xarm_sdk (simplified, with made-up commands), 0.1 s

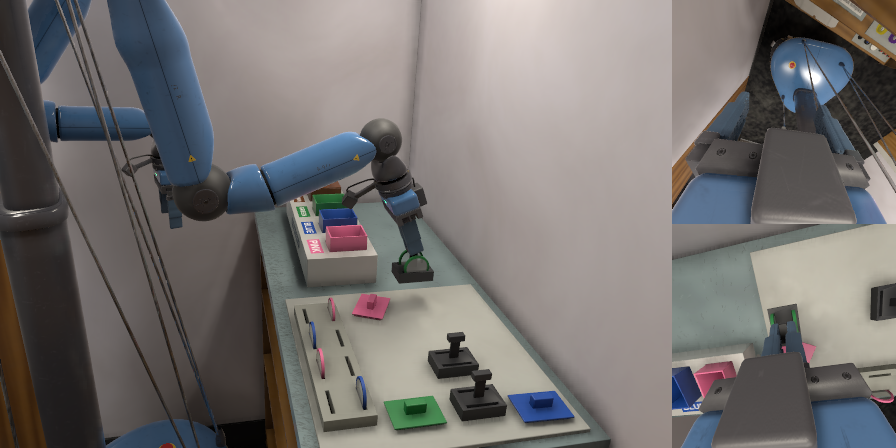R 529 -294 136, 33 -9 -94, -25 -97 1, 11. L 165 209 64, 0 0 -100, 0 -100 0, 94. Base. Camera -62 -1143 617, 41 82 -40, 90 -44 2
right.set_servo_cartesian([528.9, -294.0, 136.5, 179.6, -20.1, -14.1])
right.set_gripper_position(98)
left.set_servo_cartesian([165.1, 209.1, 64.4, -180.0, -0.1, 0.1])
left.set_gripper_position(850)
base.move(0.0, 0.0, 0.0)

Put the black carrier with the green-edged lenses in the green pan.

right.set_servo_cartesian([529.2, -242.0, 176.2, 179.6, -20.1, -14.7])
right.set_gripper_position(2)
left.set_servo_cartesian([165.1, 209.4, 64.3, -180.0, -0.1, 0.1])
